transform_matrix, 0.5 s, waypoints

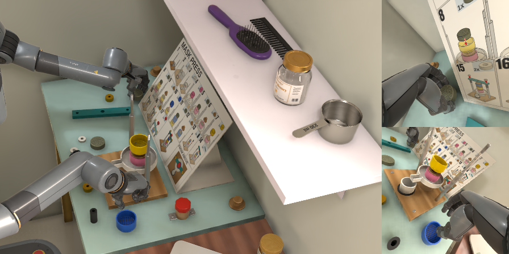R 408 -188 82, 0 1 -100, 90 43 0, 36, tips 17 20 123, 26 73 125, 6 73 124, -13 41 66. L 571 331 17, 0 0 -100, -76 -65 0, 41, tips 17 -16 124, 26 -73 125, 6 -74 125, -13 -41 61. Base. Camera 139 -1202 1350, 29 67 -68, 94 -32 8
right matrix: -0.427 0.904 -0.005 0.408 0.904 0.427 0.006 -0.188 0.007 -0.002 -1.000 0.082; gripper: 0.036; thumb: 0.017 0.020 0.123; index: 0.026 0.073 0.125; middle: 0.006 0.073 0.124; ring: -0.013 0.041 0.066
left matrix: 0.646 -0.764 -0.002 0.571 -0.764 -0.646 -0.003 0.331 0.001 0.003 -1.000 0.017; gripper: 0.041; thumb: 0.017 -0.016 0.124; index: 0.026 -0.073 0.125; middle: 0.006 -0.074 0.125; ring: -0.013 -0.041 0.061
base: 0.000 0.000 0.000

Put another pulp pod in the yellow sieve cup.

right matrix: -0.431 0.902 -0.002 0.407 0.902 0.431 0.004 -0.188 0.005 -0.001 -1.000 0.082; index: 0.026 0.074 0.125; ring: -0.013 0.040 0.066
left matrix: 0.638 -0.770 0.003 0.562 -0.770 -0.638 0.000 0.292 0.002 -0.003 -1.000 0.104; gripper: 0.026; thumb: 0.017 -0.022 0.122; index: 0.025 -0.070 0.125; middle: 0.006 -0.071 0.124
